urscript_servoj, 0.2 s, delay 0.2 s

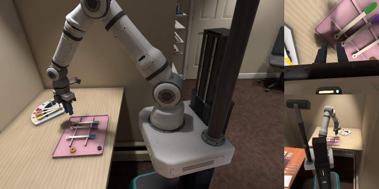R joints 27 33 110 0 36 111, 505 -231 88, 0 0 -100, -67 75 0, 22. Torso joints 484. Base. Camera 303 566 615, -20 -84 -51, -97 24 -2
servoj([0.4794, 0.5822, 1.9267, -0.0009, 0.6315, 1.9350])
rq_move(204)
set_torso([0.484])
set_base([0.000, 0.000, 0.0000])

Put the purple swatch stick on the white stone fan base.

servoj([0.4273, 0.5087, 2.1021, -0.0012, 0.5349, 2.7720])
set_base([0.000, 0.000, 0.0003])
